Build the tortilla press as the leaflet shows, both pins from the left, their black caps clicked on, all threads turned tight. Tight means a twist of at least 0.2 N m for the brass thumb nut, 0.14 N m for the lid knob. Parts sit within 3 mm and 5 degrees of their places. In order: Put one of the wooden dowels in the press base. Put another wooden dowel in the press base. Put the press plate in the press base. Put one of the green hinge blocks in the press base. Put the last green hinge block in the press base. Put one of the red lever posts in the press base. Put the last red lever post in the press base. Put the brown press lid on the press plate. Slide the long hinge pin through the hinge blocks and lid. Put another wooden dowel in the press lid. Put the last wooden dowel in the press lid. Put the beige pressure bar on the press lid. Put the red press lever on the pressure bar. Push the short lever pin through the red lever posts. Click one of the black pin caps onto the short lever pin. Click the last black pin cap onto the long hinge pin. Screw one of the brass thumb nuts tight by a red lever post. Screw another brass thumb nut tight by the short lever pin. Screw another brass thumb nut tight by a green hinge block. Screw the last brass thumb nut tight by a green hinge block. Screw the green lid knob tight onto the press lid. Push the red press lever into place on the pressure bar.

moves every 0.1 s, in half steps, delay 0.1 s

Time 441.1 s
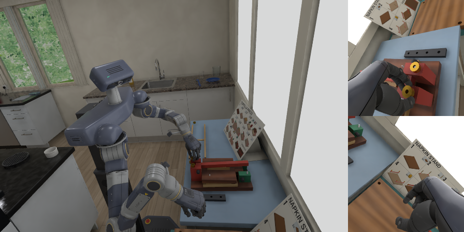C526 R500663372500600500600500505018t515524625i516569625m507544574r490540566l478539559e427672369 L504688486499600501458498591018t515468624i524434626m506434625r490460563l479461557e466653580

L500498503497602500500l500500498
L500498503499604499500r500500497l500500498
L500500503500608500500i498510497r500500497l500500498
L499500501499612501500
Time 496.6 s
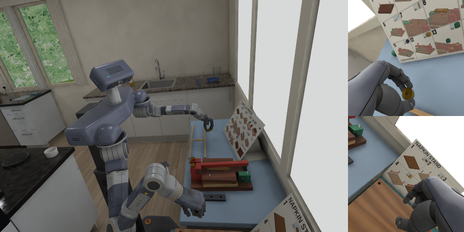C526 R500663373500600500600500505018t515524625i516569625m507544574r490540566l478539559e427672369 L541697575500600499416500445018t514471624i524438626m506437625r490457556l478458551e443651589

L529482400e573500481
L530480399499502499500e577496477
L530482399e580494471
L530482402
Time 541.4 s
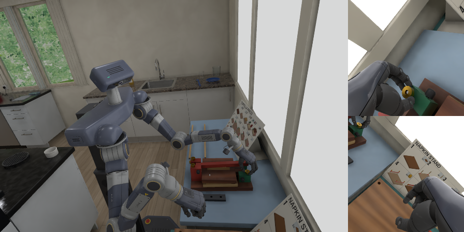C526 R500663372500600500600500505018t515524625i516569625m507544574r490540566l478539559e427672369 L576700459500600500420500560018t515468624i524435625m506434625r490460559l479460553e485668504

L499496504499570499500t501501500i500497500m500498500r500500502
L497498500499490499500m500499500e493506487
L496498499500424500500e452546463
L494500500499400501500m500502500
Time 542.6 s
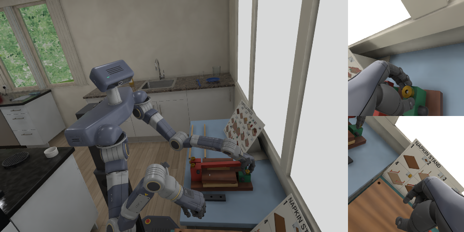C526 R500663372500600500600500505018t515524625i516569625m507544574r490540566l478539559e427672369 L576700458500600499413500450022t514470624i524434626m507433625r490460566l479461559e486659489

L497498506500582500500t502491498
L496498507500602500500t501490498i500505499m500504499r500500497l501500497
L497498506501604499500t499490497i499506498r500500497l501499497
L499498501501602499500i499508498r500500497
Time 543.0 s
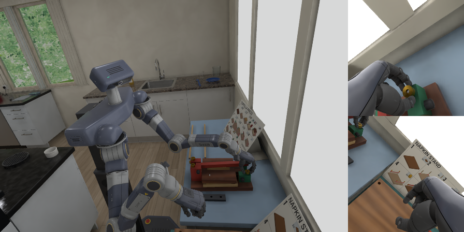C526 R500663373500600500600500506018t515524625i516569625m507544574r490540566l478539559e427672369 L576700459500600500400500505018t517467624i524433626m506436625r490460563l479461557e482667496

L499498501499602499500r500500497l500500498
L497496500499604499500t498496499i500504499m500501500r500500499e546470547
L497498500499606499500t499500500i500499500m501500500r500500501l500500501
L497496500499590499500t498502500i500497500m501498500
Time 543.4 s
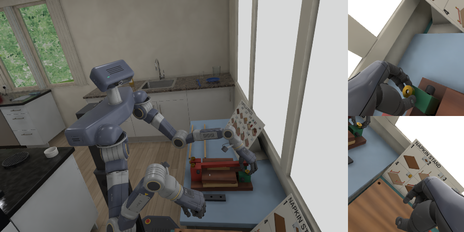C526 R500663372500600500600500505018t515524625i516569625m507544574r490540566l478539559e427672369 L576700459500600501439500579018t519467624i524434625m506435625r490460560l479461554e491663507

L499496501499550499500t498502500i500496500m500498499r500500502
Lm500499500r500500501
L497498503i500501500
Li500501500m500501500
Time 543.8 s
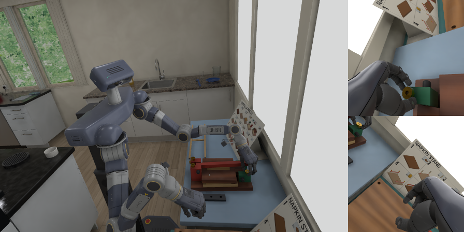C526 R500663372500600500600500505018t515524625i516569625m507544574r490540566l478539559e427672369 L576700459501600500458500591024t518470624i524430625m506433625r490460562l479460556e495657507

L497498503
L497498503499498501500
L497500500499464501500
L497500500500422500500e451556479
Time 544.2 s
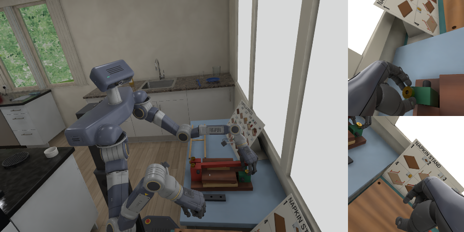C526 R500663372500600500600500505018t515524625i516569625m507544574r490540566l478539559e427672369 L576699459500600500454500589023t518470624i524432625m506434625r490460562l479460556e495657507

L494500500500402500500e442556462
L496498502500396500500
L497498500500396500500
L499498499500398500500
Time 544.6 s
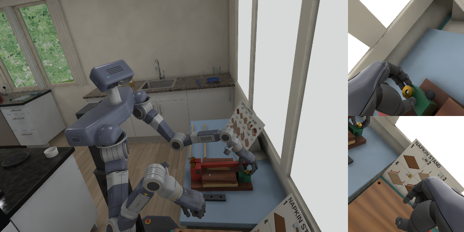C526 R500663372500600500600500505018t515524625i516569625m507544574r490540566l478539559e427672369 L576700459500600499407500537022t517470624i524432625m506433625r490460562l479460556e484668502

L499500499500396500500t498497500i500505500m500499500r500499504l500501504
L500500500501392499500t498502500
L499496501501406499500i500505500l500500503
L497494503501448499500t500498500i500501500m500501500
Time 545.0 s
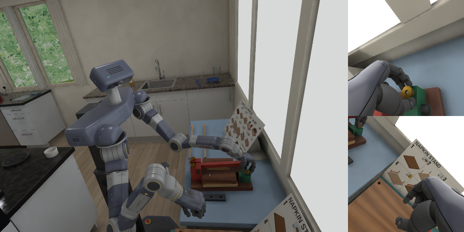C526 R500663372500600500600500505018t515524625i516569625m507544574r490540566l478539559e427672369 L576700458500600499411500455022t515471624i524435626m506432625r490459566l479461559e485660489

L496496504503502500500t500493499i499503499m500503499r500500499l500499499
L496500504501558501500t501490497i499504498m500505498r500500497l501500497
L496500504500594500500t500495499i499503499m500502500l501500497
L497498506499604499500t499494499i499505499m500503500r500500497
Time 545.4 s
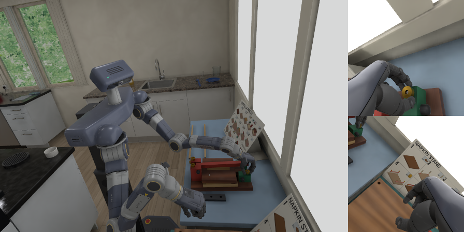C526 R500663372500600500600500505018t515524625i516569625m507544574r490540566l478539559e427672369 L576700459499600500403499476018t517468624i524435625m506434624r491459564l479461558e484662491

L499498504499604499500t497494499i499506499r499500497l500500498e506522552
L499498504501602499500t497493498i499507498m500504498l500500498
L499498504500602497500i499506499m500503499r500500498
L499498504497604500500t498497499i500502499m500501499r501500500l501500500e552456541
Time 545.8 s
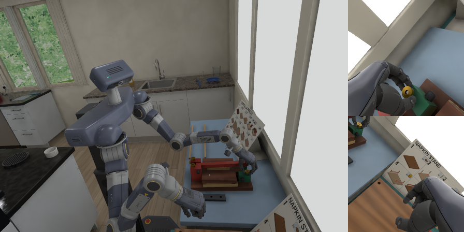C526 R500663372500600500600500505018t515524625i516569625m507544574r490540566l478539559e427672369 L576700459500600501413500550018t518468624i524435626m505435625r490460561l479461555e484668502

L499498504499602499500t501501500i500498500m500499500r501500502l500500501
L502498507499538499500t501502500i500496500m500497500
L500498503500456500500t499502500i500497500l500500501
L494498500500412500500m500499500
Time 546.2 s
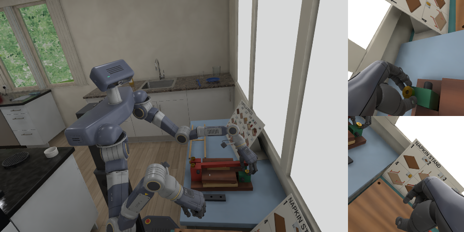C526 R500663372500600500600500505018t515524625i516569625m507544574r490540566l478539559e427672369 L576700459500600500442500581022t520470624i524433625m505433625r491460562l479461556e492660507

L494498500500402500500t495501500i500503500m501501501r499500504l500500504
L497498500500400500500t496501500i500505500m501504500
L500498500500402500500i500501500m501500500
L499498501499434499500t500496499i499501499m500501499r499500500l501500500
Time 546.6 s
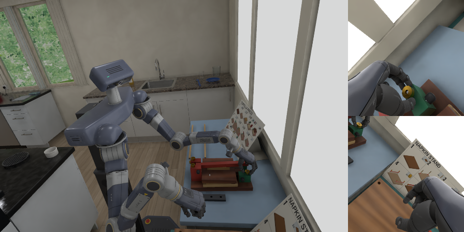C526 R500663372500600500600500505018t515524625i516569625m507544574r490540566l478539559e427672369 L576700459500600500401500514022t515471624i524434626m506433625r490460566l479461560e484668501

Lt501491498i499503499m500502499r500500497l500500497
L499500504500528500500t501488497i499505499m500505499l501500497
L499500504501574501500t500491498m500504499r500500497
L499498504500594500500r500500497l501499498
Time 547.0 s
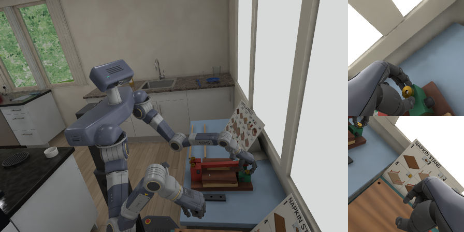C526 R500663372500600500600500505018t515524625i516569625m507544574r490540566l478539559e427672369 L576700459500600500402500519019t517468624i523434625m506435625r490460563l479461557e484668501

L500498503500600500500l500500498
L499498501499600499500t499498499i500503499m500501500r500500499l500500499
L497498500499598499500t499501500i500500499m500498501r500500502l500501501
L497496503500566497500t499502500i500498500m500498500r500500502l500500502
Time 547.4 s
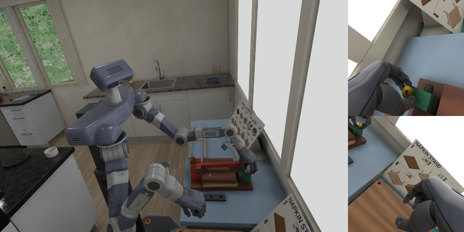C526 R500663372500600500600500505018t515524625i516569625m507544574r490540566l478539559e427672369 L576700459500600500448500585019t519468624i523434625m506434625r490460562l479461555e493660508

L499496504499528499500
hold
hold
Lt499499500m500501500
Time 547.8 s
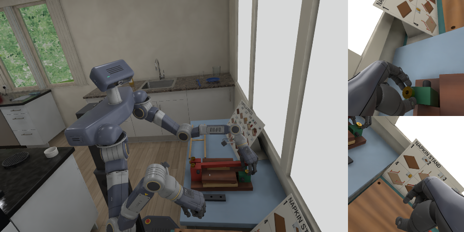C526 R500663372500600500600500505018t515524625i516569625m507544574r490540566l478539559e427672369 L576699459500600500459500591023t518470624i523433625m506433625r490460563l479460557e495657508

hold
hold
L496500502
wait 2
L497500500500458500500t500499499
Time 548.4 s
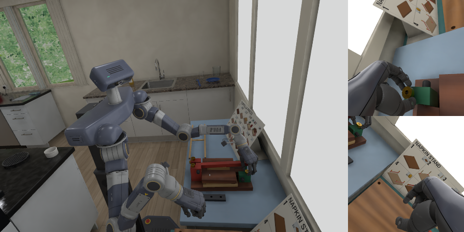C526 R500663372500600500600500505018t515524625i516569625m507544574r490540566l478539559e427672369 L576700459500600500458500591022t517470624i523433625m506434625r490460563l479460557e495657508

L497500500500416500500e449564484
L497498500500400500500
L497496500500398500500
L497496500500398500500
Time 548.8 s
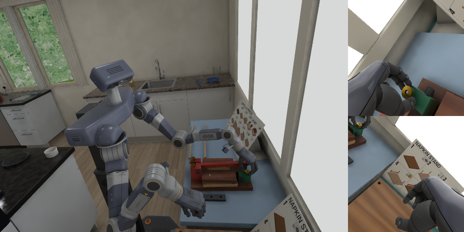C526 R500663372500600500600500505018t515524625i516569625m507544574r490540566l478539559e427672369 L576700459499600500415499553022t517469623i523432625m506433625r490460563l479460557e487667505

L499498501500398500500m501502499
L499498501501396499500i500501500
L499498499501392499500t500500501m500502500
L499496499501408499500t498499501i500505500m500499501r500500503l500501503
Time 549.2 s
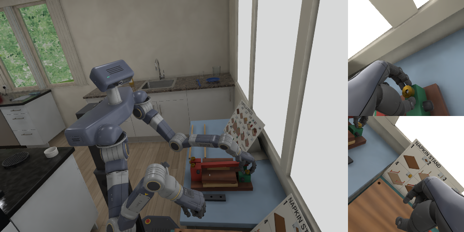C526 R500663372500600500600500505018t515524625i516569625m507544574r490540566l478539559e427672369 L576700459500600499402499478022t517470623i523433625m507433625r490460563l479460557e484666497

L497494500501452499500t498498501i500501500
Lt499501500i500501500m500501500
Lt501489497i499506498m499507498r500500499l501499499
L499498504500500500500t502476491i498514496m499513495r500500497l501500497
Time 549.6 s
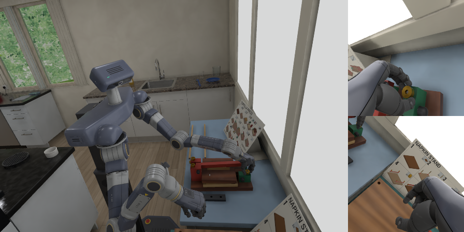C526 R500663372500600500600500505018t515524625i516569625m507544574r490540566l478539559e427672369 L576700458501600500414500449022t515470625i524433626m507433626r490460566l478461560e487658490

L497498503t504466484i498519493m499517492l501500497
Lm500515493r500500497l501500497
Lt504467484i497519493m500515493r500500497
Lt504468485r500500497l501500498
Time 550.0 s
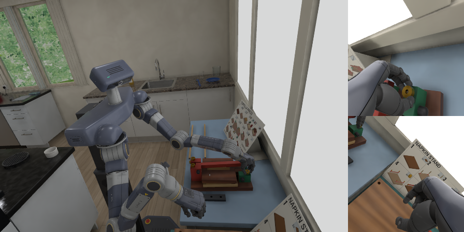C526 R500663372500600500600500505018t515524625i516569625m507544574r490540566l478539559e427672369 L576700459500600500414500449016t515467624i525435625m506436624r490460562l479461556e487658490

Lr500500497l500500498
Lr500500497l500500498
hold
Lr500499498l500499498
L499496501
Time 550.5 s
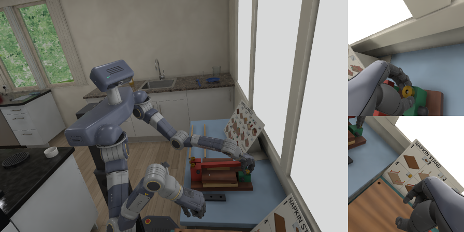C526 R500663372500600500600500505018t515524625i516569625m507544574r490540566l478539559e427672369 L576700459500600500414500449016t515467624i523435625m507436624r491460558l479461553e487658490

hold
Lr499499499l500499499
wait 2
L499496501500534500500m499515494r500499499l500499499
L500496503500564500500
L497494503499550499500
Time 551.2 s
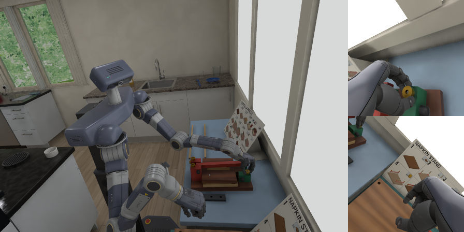C526 R500663372500600500600500505018t515524625i516569625m507544574r490540566l478539559e427672369 L576700459500600500405500470016t518467624i523435625m506438624r490458556l478458551e485663494

L499494501t501467484m499512494r500498499
hold
hold
L500496500501528499500t498468485m501511495
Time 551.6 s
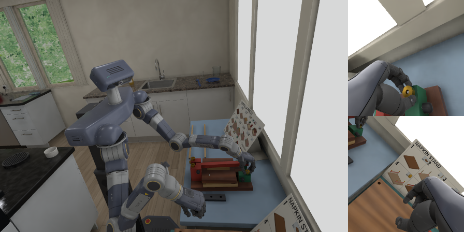C526 R500663372500600500600500505018t515524625i516569625m507544574r490540566l478539559e427672369 L576700459500600500403500478015t519466624i523435625m504439624r490457555l478458551e484665495

L499496501501552499500
L499494501499540499500
Lt494469485i498520493
hold
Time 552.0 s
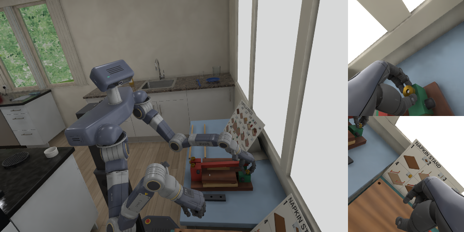C526 R500663373500600500600500505018t515524625i516569625m507544574r490540566l478539559e427672369 L576700459500600500400500502014t523466623i523435625m505440624r490457555l478458551e483667499

Lt492469485
L500494497499504499500
L500494497499516499500t491469485
L499494499499526499500
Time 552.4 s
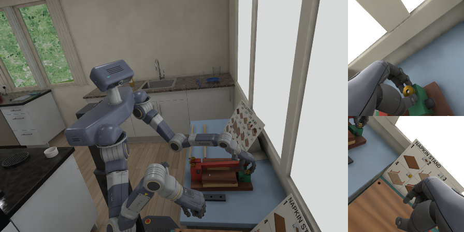C526 R500663372500600500600500505018t515524625i516569625m507544574r490540566l478539559e427672369 L576700459500600500400500504014t522466624i524435625m505440624r490457555l478458551e483668499

L499494499500520500500t490468484
hold
L500494497499504499500t489469484
hold
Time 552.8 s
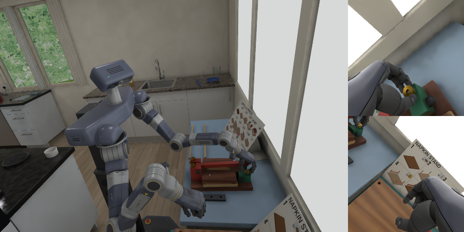C526 R500663372500600500600500505018t515524625i516569625m507544574r490540566l478539559e427672369 L576700459500600500401500514014t521466624i524435625m505440624r490457555l478458551e483668500

Lt488469484
L499494499500504500500
L499494499500516500500
L499496499499526499500
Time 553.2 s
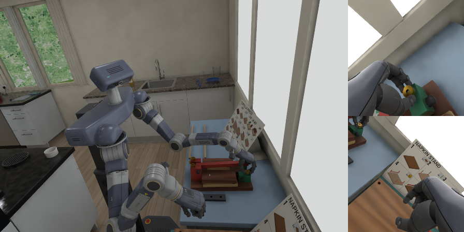C526 R500663372500600500600500505018t515524625i516569625m507544574r490540566l478539559e427672369 L576700459500600500401500516014t519466624i524435625m505439624r490457555l478458551e483668500

L499494499499520499500t489468484i497519493
hold
hold
L500496497500518500500
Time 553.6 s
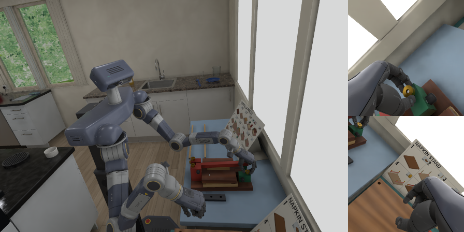C526 R500663372500600500600500505018t515524625i516569625m507544574r490540566l478539559e427672369 L576700459500600500403500526015t518467624i523435625m505439624r490457555l478458551e483669502

L499496499500530500500
L499494499499522499500
hold
hold
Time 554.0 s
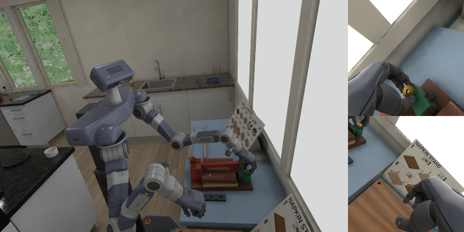C526 R500663372500600500600500505018t515524625i516569625m507544574r490540566l478539559e427672369 L576700460500600500407500537015t518467624i523435625m505439624r490457555l478458551e484668503

Lt496476490i499515495m501508497
Lt496492498i500505499m501503499
Lt500501500i500499500m500499500
Lt499502500i499498500m500497500
Lt498502500i499496500m500496500
Lt498502500m500497500
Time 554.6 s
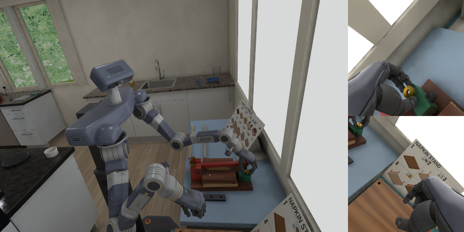C526 R500663372500600500600500505018t515524625i516569625m507544574r490540566l478539559e427672369 L576699459501600499408501538021t519471624i523432626m504436625r490457555l478458551e484668503

Lt499501499i500499500
Li500502500
L499498504i500502500
L497480503
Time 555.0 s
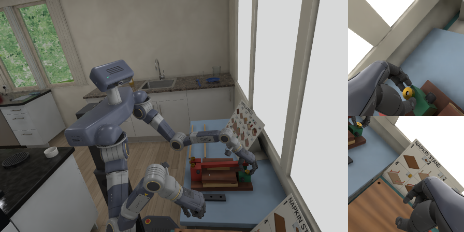C526 R500663372500600500600500505018t515524625i516569625m507544574r490540566l478539559e427672369 L576699459500600499408501539023t518471623i523432626m504435625r490457555l478458551e484668503

L497460503t500502501r500501501l500500501
L497452503t499502501r500501502
L497458503t498502501m501499501r500502506l501502505
L497474503m502498500r500500504l500501503
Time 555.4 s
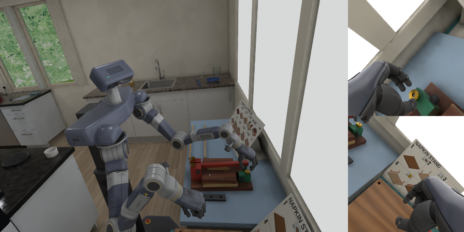C526 R500663372500600500600500505018t515524625i516569625m507544574r490540566l478539559e427672369 L576691459501600499408501539025t517473624i523432626m504435625r490458557l478458551e486667502

Lr500501503l501502506
Lt499500500m501499500r500502504
Ll501501504
Lr500501503
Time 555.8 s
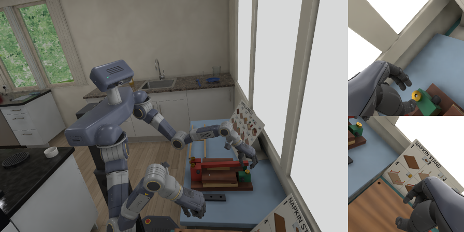C526 R500663372500600500600500505018t515524625i516569625m507544574r490540566l478539559e427672369 L576689459500600500408501539026t516474624i523432626m506433625r490460563l479461558e486666502

Lr500500502
L496488504t500506500i501494500m500494500l500500501
L492468506r500500501
L474456519500498500500
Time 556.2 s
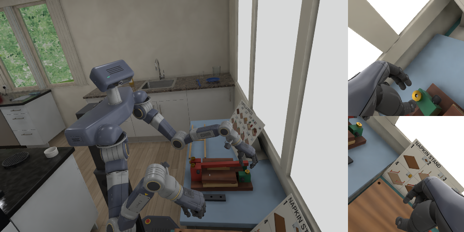C526 R500663372500600500600500505018t515524625i516569625m507544574r490540566l478539559e427672369 L575688459500600500408500539032t515476624i524430626m506430625r490460565l479461559e486666502

L447458538500494500500
L429464554500492500500
L421466560501492501500
L418466560501492501500
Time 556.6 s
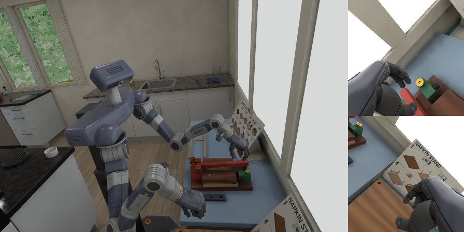C526 R500663372500600500600500505018t515524625i516569625m507544574r490540566l478539559e427672369 L564679468501600500406501535038t515480624i524427626m506427625r490460565l479461560e483670505

L419468559500490503500
L419470559500490503500
L418476560501492501500
L417490561501492501500
